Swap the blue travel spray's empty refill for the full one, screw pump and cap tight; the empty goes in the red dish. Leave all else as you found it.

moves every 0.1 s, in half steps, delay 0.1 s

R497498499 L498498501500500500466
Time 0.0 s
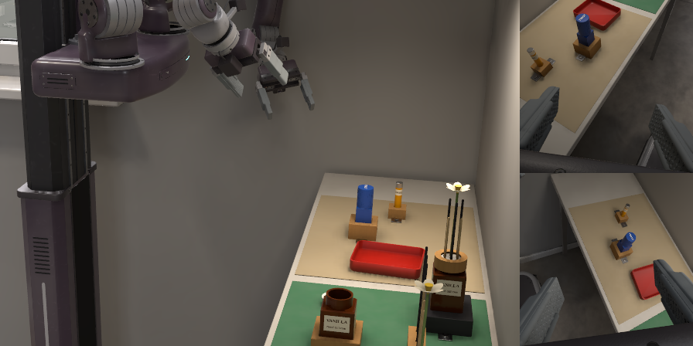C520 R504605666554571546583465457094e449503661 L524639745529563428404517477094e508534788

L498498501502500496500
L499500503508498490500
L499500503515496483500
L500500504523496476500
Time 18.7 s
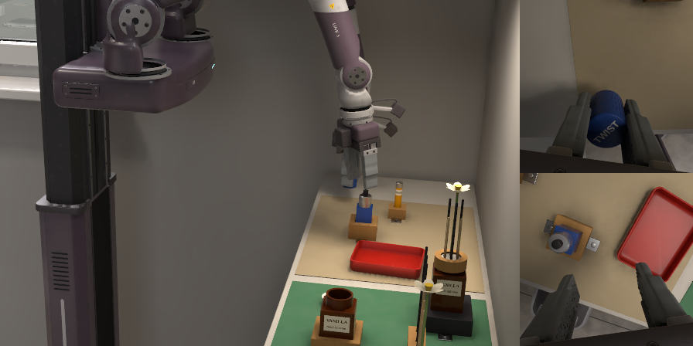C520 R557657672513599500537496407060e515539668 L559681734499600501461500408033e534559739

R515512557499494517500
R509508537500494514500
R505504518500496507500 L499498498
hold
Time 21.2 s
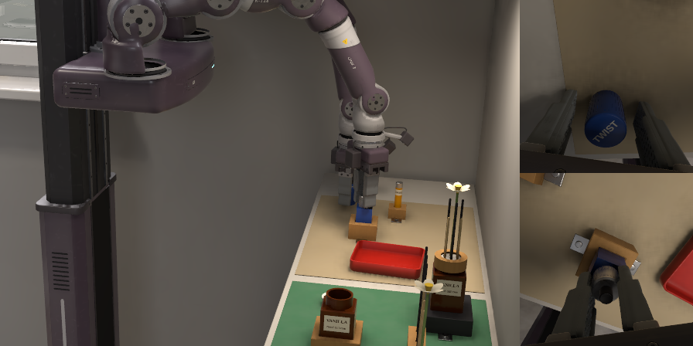C520 R561674685500600500542500409026e520561677 L559690734500600500462500408060e534568738

R499498498500492500500 L498494501
R499498498500454500500 L500476500
R500498500499412498500 L499454498500500500485
R499498498499394498500 L499436498500500496500
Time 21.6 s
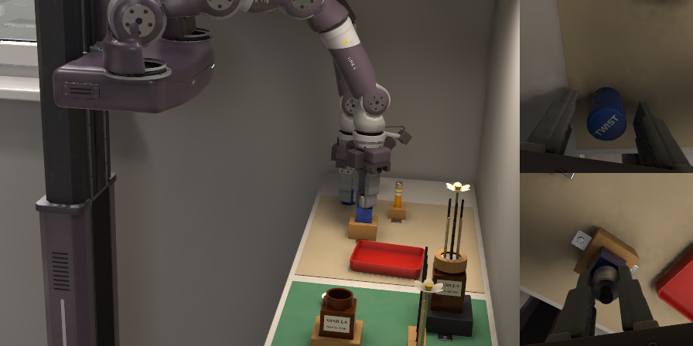C520 R561674685499600500562500421026e520561677 L560687734500600500462500408060e534566739

R497498499499390498500 L500430500499500491500
R497498499499388498500 L504444500496500483500
R497498499500388500500 L506464498495498477500
R497498499500390500500 L507474500495498474500
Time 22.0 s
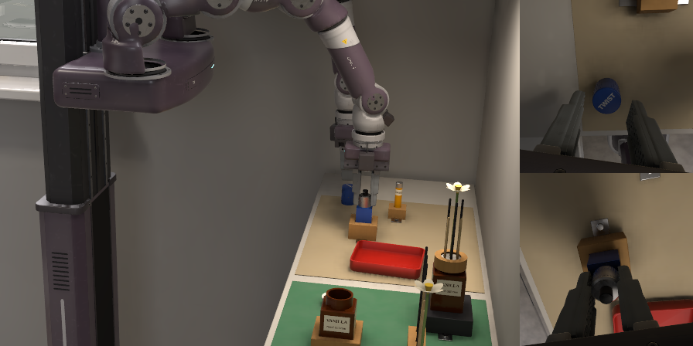C520 R561674685500600500598500483026e520561677 L560675734508600499462502408045e532552739

R497498499500390500500 L508476502496500472500
R497498499497388499500 L508476502496500472500
R497498499497388499500 L508476502496498472500
R497498499500390500500 L510474501494498473500
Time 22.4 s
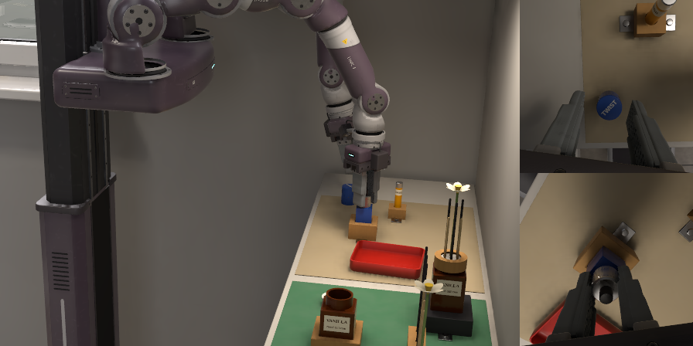C520 R561674685500600500572500569026e520561677 L563669734530595495463507407045e529547740

R499498498500390500500 L509474499494500473500
R497498499497388499500 L507476500496500472500
R497498499497388499500 L507476500496498472500
R497498499500390500500 L507474500496498472500
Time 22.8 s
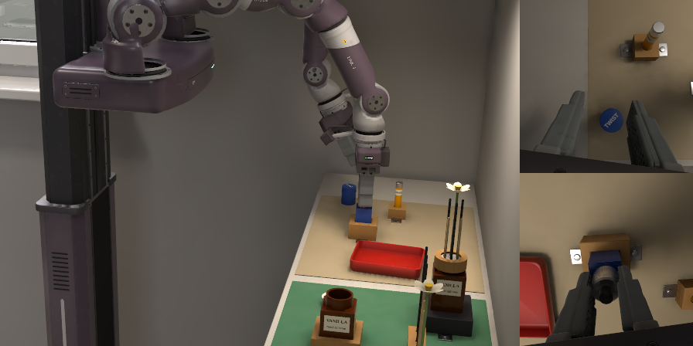C520 R561674685500600500507500600026e519561677 L565665735547588492466510407045e526546741

R499498498500390500500 L507472500496500472500
R499498498499388498500 L508472502496500472500
R497498499499388498500 L507474503494500473500
R497498499499388498500 L504480500496500479500
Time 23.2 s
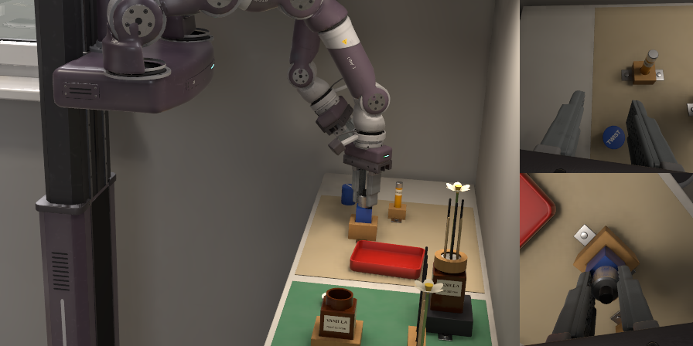C520 R561674685500600501424499564026e519561676 L567658735566574489469514406045e525546741

R499498498497388499500e506498501 L502484499497500485500e474512505
R499498498497390499500 L500492500499500491500
R497498499499390498500
R499498498499388498500 L499498498
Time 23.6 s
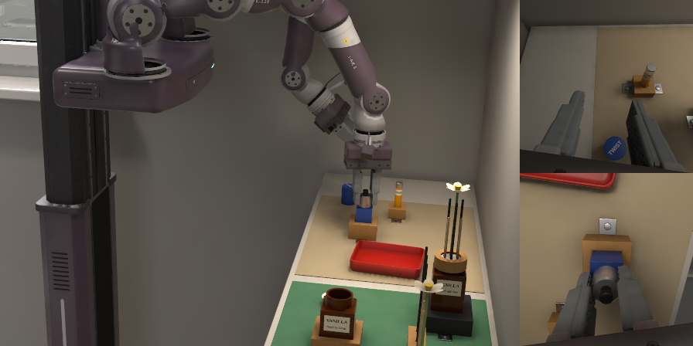C520 R561674685499600500401499487026e520560677 L568656735573567488471515406045e521548743

R499498498500388500500
R499498498500390500500
R498498497499390498500
R499498498499388498500
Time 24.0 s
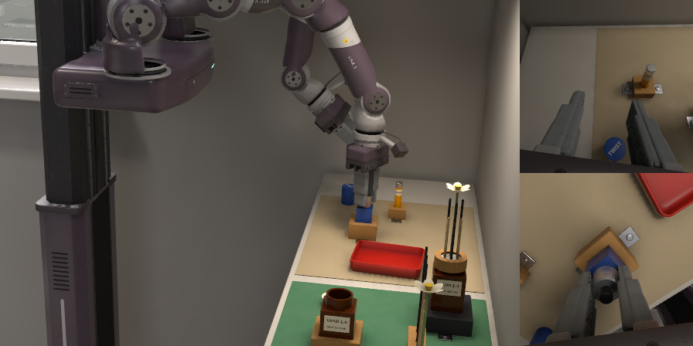C520 R561674685499600500435499424026e520561677 L568656735573567488471516406045e521548743

R499498498499396498500
R499498498499436498500
R499498498500478500500
hold
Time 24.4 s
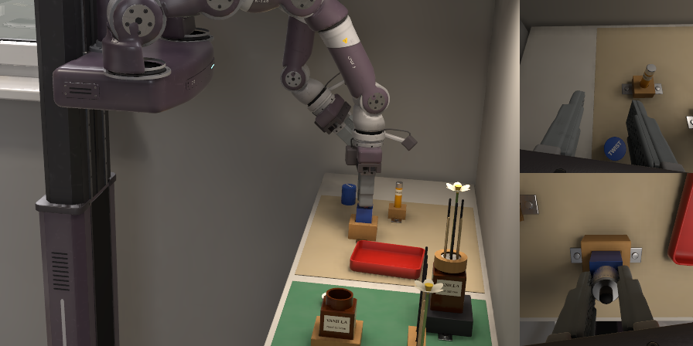C520 R561674685500600500500500400026e520560677 L568656735573567488471515406045e521548743

hold
R497500499501500497512
hold
hold
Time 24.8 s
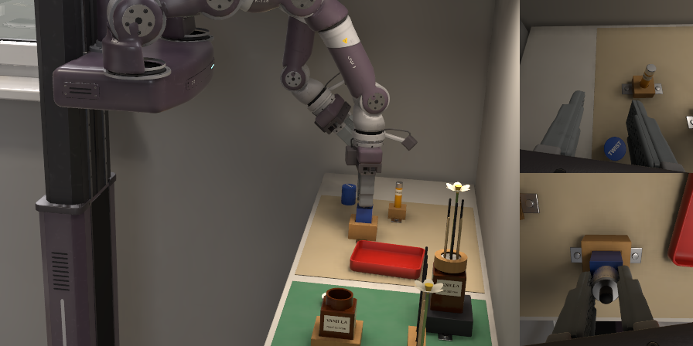C520 R561674685500600500501500400026e520560677 L568656735573567488471516406045e521548743

hold
R499498498500500500500 L497498499
hold
R497498499500508500500
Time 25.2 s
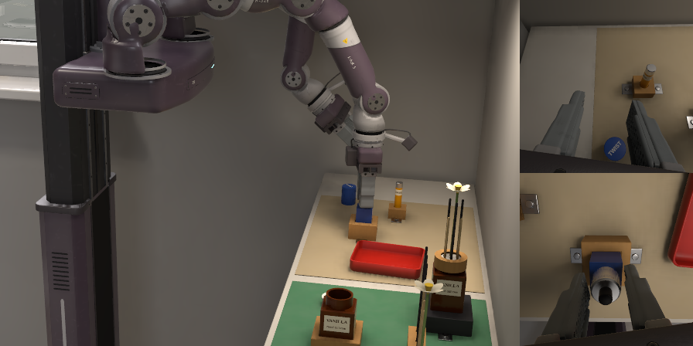C520 R561674685500600500501500400038e520560677 L568656735573567488471515406045e521548743

R497498499500546500500
R497498499500588500500
R497498499500608500500
R497498499502610499500
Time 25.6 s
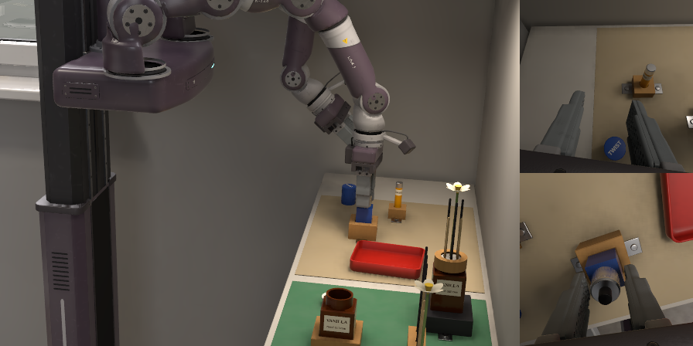C520 R561674685500600500467500406038e520560677 L568656735573567488471516406045e521548743

R500498500502610499500
R499498498500612500500
R497498499501612502500
R497498499503610501500
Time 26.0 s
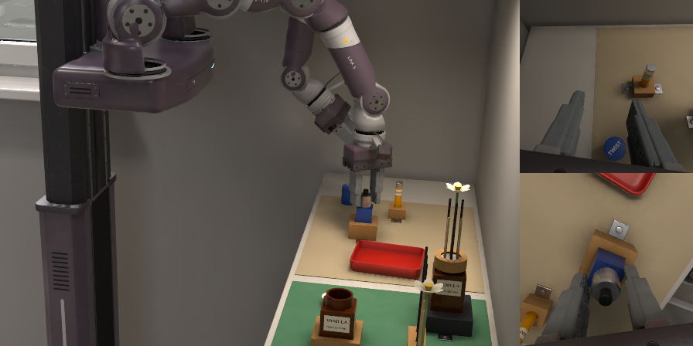C520 R561674685500600500408500461038e520561677 L568656735573567488471516406045e521548743

R497498499502610499500
R497498499500612500500
R497498499501612502500
R497498499501612502500
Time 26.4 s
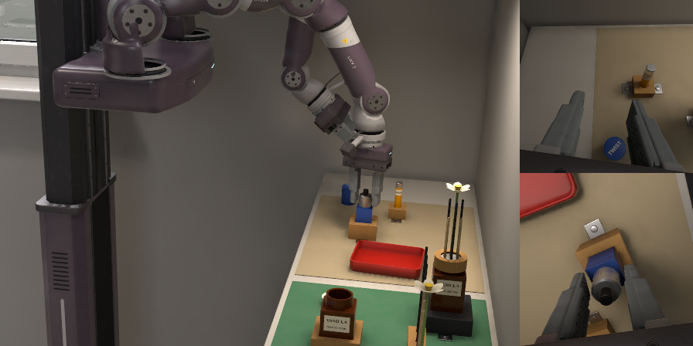C520 R561674685500600500414500552038e520560677 L568656735573567488471516406045e521548743

R497498499500610500500
R497498499502610499500
R497498499502612499500
R499498498500612500500
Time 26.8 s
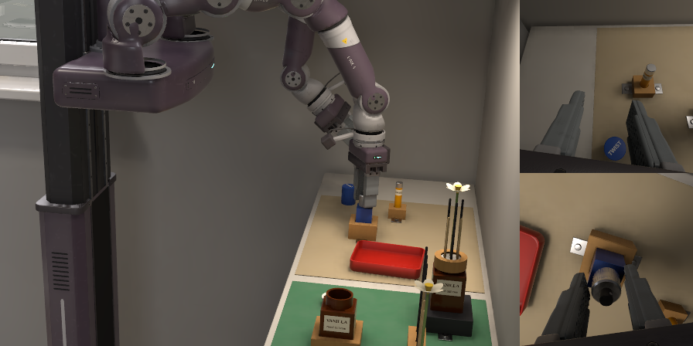C520 R561674685500600500471500596038e520560677 L568656735573567488471515406045e521548743

R499498498500610500500
R497498499502610499500
R497498499502612499500
R497498499503612501500
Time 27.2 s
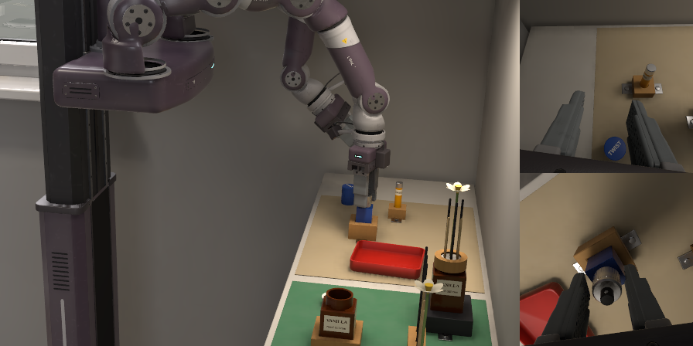C520 R561674685500600500551500586038e519560677 L568656735573567488471515406045e521548743

R497498499503610501500
R499498498502610499500
R499498498500610500500
R498498501500612500500
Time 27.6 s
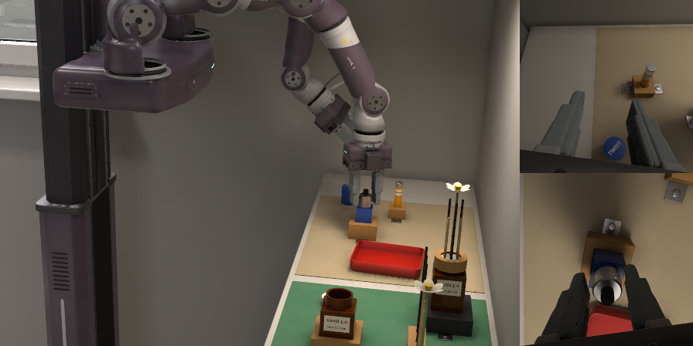C520 R561674685500600500598500519038e519561676 L568656735573567488471516406045e521548743

R497498499500612500500
R497498499502610499500
R497498499502610499500
R497498499500604500500
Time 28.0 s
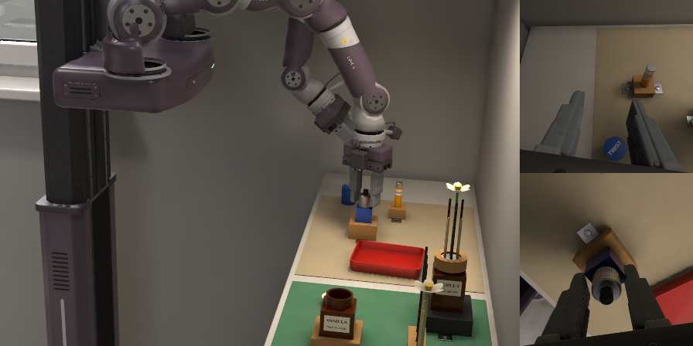C520 R561674685500600500573500432038e519561677 L568656735573567488471515406045e521548743

R497498499500566500500
hold
hold
R497498499500500500462
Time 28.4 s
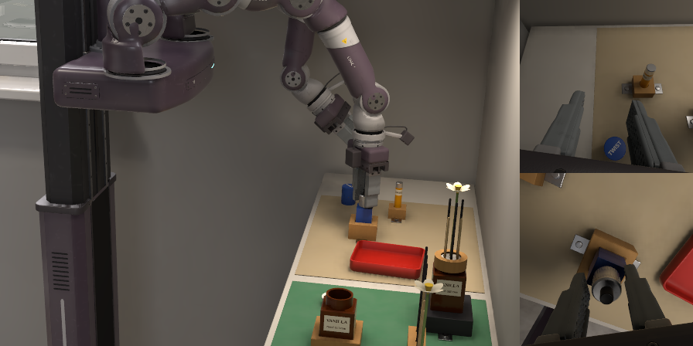C520 R561674685500600500541500409038e519561677 L568656735573567488471515406045e521548743

hold
hold
hold
R499498498500492500500
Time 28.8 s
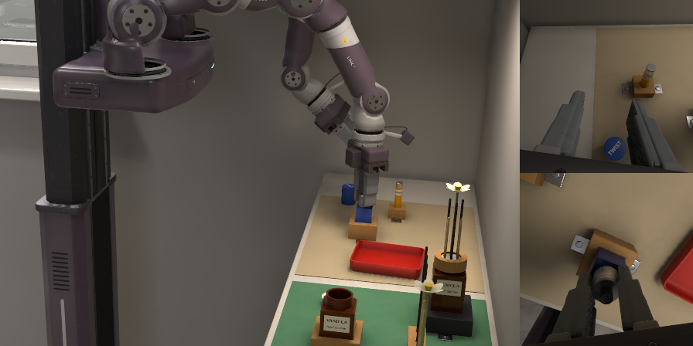C520 R561674685500600500541500409026e519561677 L568656735573567488471516406045e521548743

R499498498500452500500
R499498498500412500500
R497498499499394498500
R497498499499390498500
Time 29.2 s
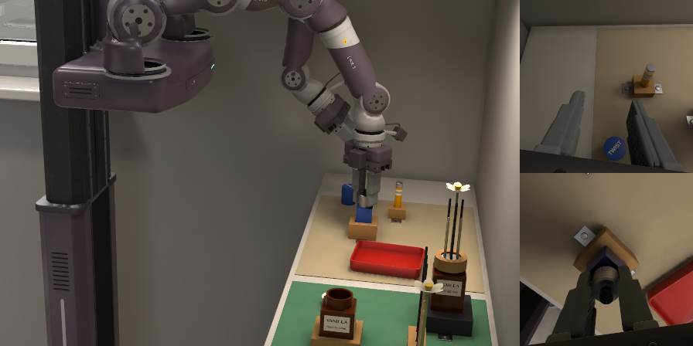C520 R561674685500600500569500428026e519561676 L568656735573567488471515406045e521548743

R499498498500388500500
R499500498500388500500
R497498499499388498500
R497498499499388498500
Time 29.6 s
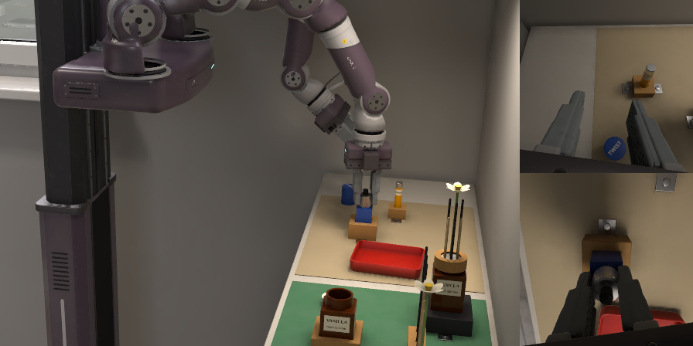C520 R561674685500600501599500514026e519561676 L568656735573567488471516406045e521548743

R499500498497390499500
R499500498497390499500
R497500499499388498500
R497500499499388498500
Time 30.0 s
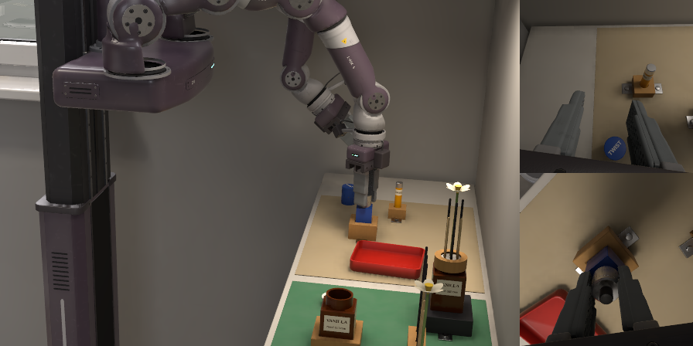C520 R561674685500600500556500583026e519561676 L568656735573567488471515406045e521548743

R497500499500390500500
R499500498500390500500
R497500499499388498500
R497500499499388498500
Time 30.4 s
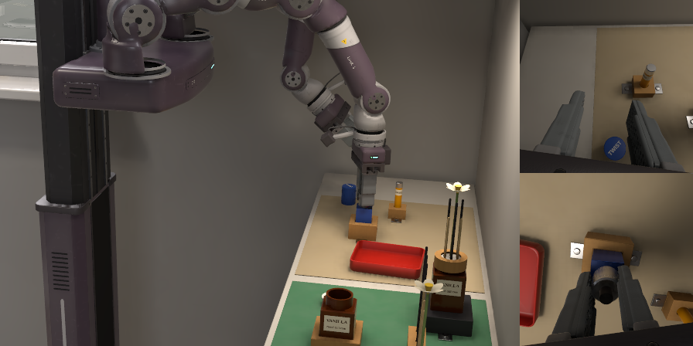C520 R561673685499600501487499599026e519561676 L568656735573567488471516406045e521548743

R497500499499388498500
R499500498499390498500
R499500498499390498500
R499500498499388498500
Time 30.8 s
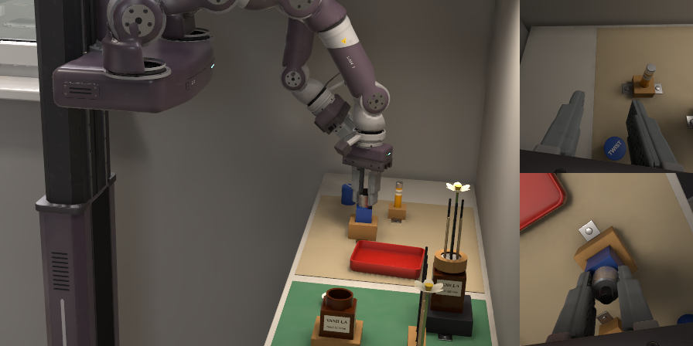C520 R561673685500600500412499548026e519561676 L568656735573567488471515406045e521548743

R499500498499388498500
R499500498499388498500
R499500498499390498500
R499500498499390498500
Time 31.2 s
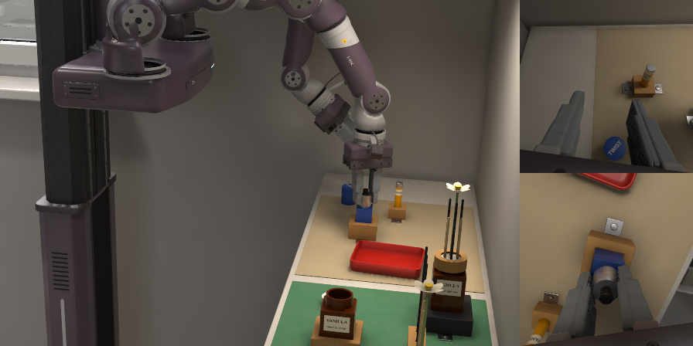C520 R561673685499600500406499466026e519561676 L568656735573567488471515406045e521548743

R499500498499388498500
R499500498499388498500
R499500498499390498500
R499500498499396498500
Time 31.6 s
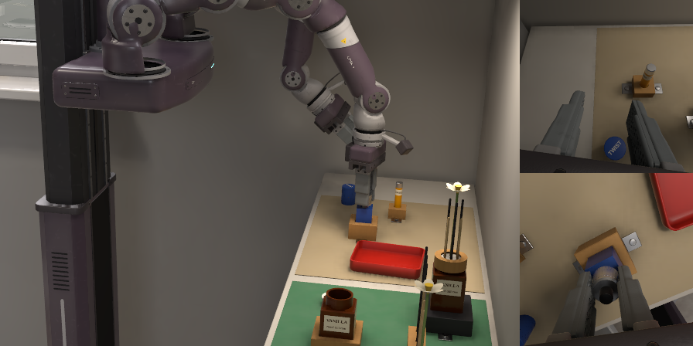C520 R561673685499600500462500407026e519561676 L568656735573567488471515406045e521548743

R499500498499434498500
hold
hold
hold
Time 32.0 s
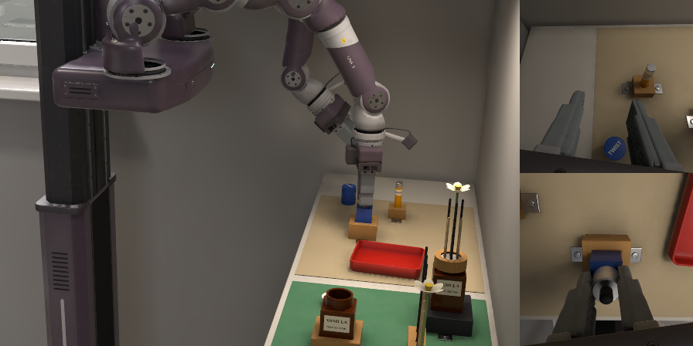C520 R561673685500600500501500400026e519561676 L568656735573567488471515406045e521548743

R499500498500500500512
hold
hold
hold
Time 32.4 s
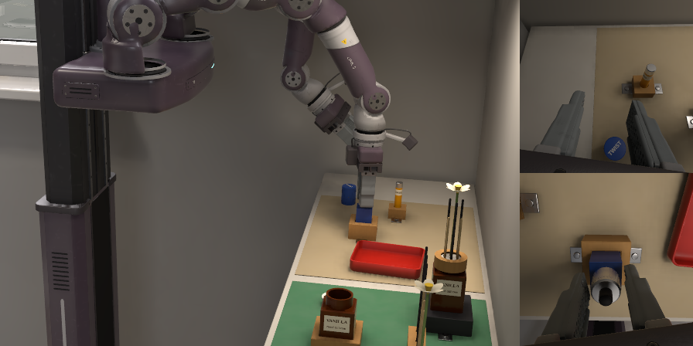C520 R561674685499600500501500400038e519561676 L568656735573567488471515406045e521548743

R497498499502526499500
R497498499502570499500
R497498499500600500500
R497498499500610500500
